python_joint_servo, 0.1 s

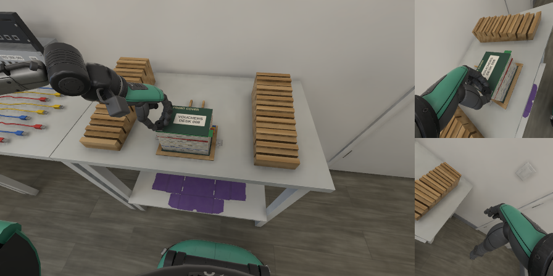R joints 117 105 -84 126 -93 76 -159, 404 -404 258, 1 1 -100, 100 0 1, 96, tips 15 -12 123, 21 106 124, 4 106 125, -13 107 122, -28 104 102. L joints 121 79 -118 133 77 -49 21, 426 190 124, -1 1 -100, -80 60 1, 16, tips 16 -31 124, 24 -63 125, 5 -63 125, -10 -43 56, -22 -42 51. Torso joints 223. Base. Head 8 45. Camera 143 12 464, 59 10 -80, 14 -99 -2
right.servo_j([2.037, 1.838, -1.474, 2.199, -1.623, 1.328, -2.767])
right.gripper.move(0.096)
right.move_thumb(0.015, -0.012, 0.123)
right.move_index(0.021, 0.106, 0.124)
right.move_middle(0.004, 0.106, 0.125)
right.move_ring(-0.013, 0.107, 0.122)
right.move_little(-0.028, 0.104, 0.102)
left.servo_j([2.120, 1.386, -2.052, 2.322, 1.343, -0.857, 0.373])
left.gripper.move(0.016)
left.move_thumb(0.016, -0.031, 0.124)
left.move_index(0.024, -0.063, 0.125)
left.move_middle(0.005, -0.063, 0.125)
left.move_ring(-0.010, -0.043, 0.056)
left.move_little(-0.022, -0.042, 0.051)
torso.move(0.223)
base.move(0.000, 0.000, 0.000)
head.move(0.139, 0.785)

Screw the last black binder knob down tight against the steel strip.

right.servo_j([2.037, 1.837, -1.474, 2.198, -1.624, 1.327, -2.768])
left.servo_j([2.076, 1.352, -2.014, 2.181, 1.744, -0.833, -0.278])
left.gripper.move(0.002)
left.move_thumb(0.017, -0.060, 0.112)
left.move_index(0.022, -0.048, 0.120)
left.move_middle(0.005, -0.048, 0.119)
head.move(0.140, 0.784)
